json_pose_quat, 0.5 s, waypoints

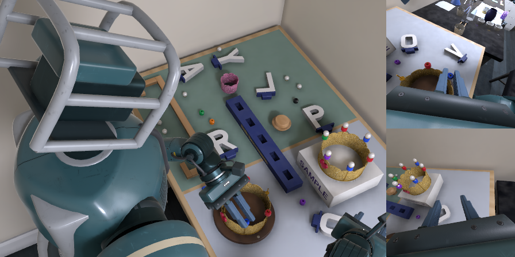R 558 -219 140, 73 35 -59, 43 -90 -1, 47. L 325 -69 96, 26 -74 -62, -95 -32 -1, 15. Base. Camera -2 -488 1145, 25 55 -80, 90 -43 -1
{"right": {"position": [0.558, -0.219, 0.140], "rotation": [0.102, -0.872, -0.193, -0.439], "gripper": 0.047}, "left": {"position": [0.325, -0.069, 0.096], "rotation": [0.251, 0.728, -0.528, 0.358], "gripper": 0.015}, "base": [0.000, 0.000, 0.000]}

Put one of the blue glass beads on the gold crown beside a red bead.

{"right": {"position": [0.559, -0.219, 0.140]}, "left": {"position": [0.325, -0.069, 0.090], "gripper": 0.000}}
